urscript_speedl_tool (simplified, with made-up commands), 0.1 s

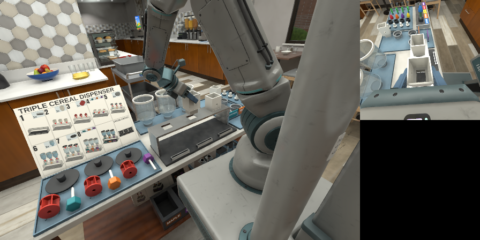R 28 285 679, 60 70 39, 54 1 -84, 54. Base. Camera 502, -4 50 86, 100 7 0

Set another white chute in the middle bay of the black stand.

speedl(in_tool([-0.006, 0.002, 0.003, 0.00, 0.00, 0.00]), a=5)
rq_move(150)
set_base([0.000, 0.000, 0.00])
